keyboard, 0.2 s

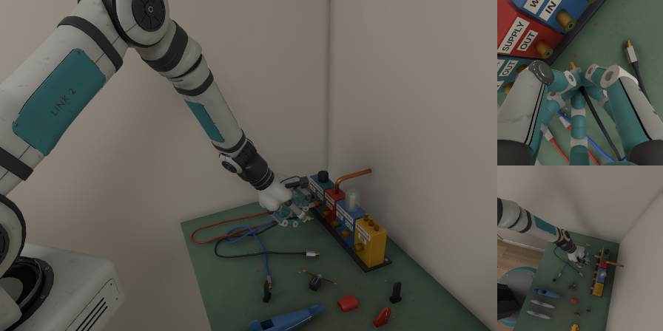R 84 584 764, 57 82 7, -81 58 -8, 7, tips 0 -10 141, 10 -5 145, 9 8 145, -8 7 145, -9 -4 145. Base. Camera 662, -4 48 88, 100 9 0

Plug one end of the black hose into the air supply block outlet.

> d3 w9 i1 q5 l6 x3
